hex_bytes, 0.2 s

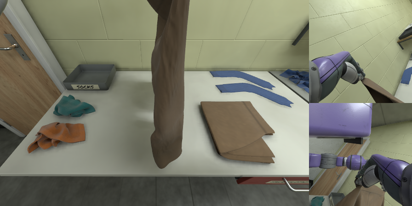R 28 -49 197, -63 64 44, -52 -77 37, 0, tips 15 37 125, 22 52 126, 3 52 126, -13 47 122. L 27 -50 537, 33 82 47, -47 58 -67, 0, tips 13 -44 123, 21 -47 125, 6 -52 127, -13 -47 122. Base. Head 0 45. Camera 1272, 0 71 71, 100 0 0

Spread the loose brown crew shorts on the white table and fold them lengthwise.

800800800800800800FFF800800800800800800800800800800800800800800800800800800FFF800800800800800800800800800800800800800800800800800
